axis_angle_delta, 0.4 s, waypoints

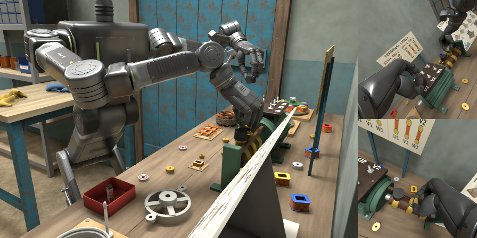R 561 152 152, -12 25 -96, 95 30 -4, 4, tips 15 33 124, 16 58 125, 6 45 63, -10 43 56, -22 42 51. L 398 362 250, 32 -12 -94, -93 15 -33, 25, tips 15 -27 124, 24 -67 126, 7 -67 125, -10 -43 56, -22 -42 51. Camera 1002 -451 414, -74 60 -32, 63 78 1

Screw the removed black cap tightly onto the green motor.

right position: 0.0 0.0 0.0; gripper: 0.6; thumb: 0.0 -0.2 0.0; index: 0.0 0.2 0.0; middle: 0.0 0.0 0.0; ring: 0.0 0.0 0.0; little: 0.1 -0.1 0.0
left position: 0.0 0.0 0.0; gripper: 1.0; thumb: 0.2 -1.9 -0.6; index: -0.2 1.0 -0.3; middle: 0.0 0.9 -0.3; ring: 0.0 0.0 0.0; little: 0.0 0.0 0.0
